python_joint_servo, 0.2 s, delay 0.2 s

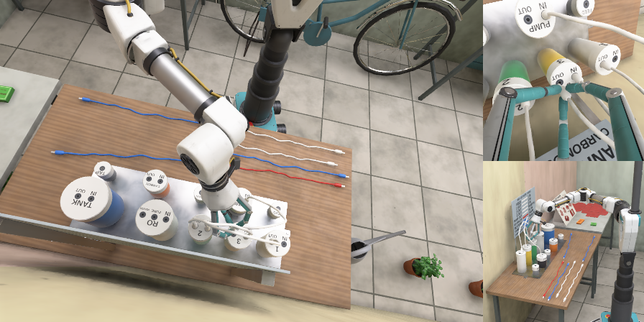R joints 98 54 -102 95 89 -58 15, 721 -281 218, 36 23 -91, 81 40 42, 9, tips 0 -10 198, 10 5 199, -11 6 199. Torso joints 369. Base. Camera 808 -358 909, -36 17 -92, 13 98 13
arm.servo_j([1.711, 0.941, -1.773, 1.653, 1.553, -1.021, 0.261])
arm.gripper.move(0.009)
arm.move_thumb(0.000, -0.010, 0.198)
arm.move_index(0.010, 0.005, 0.199)
arm.move_middle(-0.011, 0.006, 0.199)
torso.move(0.369)
base.move(0.000, 0.000, 0.000)

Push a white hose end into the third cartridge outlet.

arm.servo_j([1.685, 0.918, -1.775, 1.625, 1.534, -0.994, 0.264])
arm.gripper.move(0.008)
arm.move_thumb(0.000, 0.005, 0.192)
arm.move_index(-0.011, -0.007, 0.189)
arm.move_middle(0.011, -0.006, 0.189)
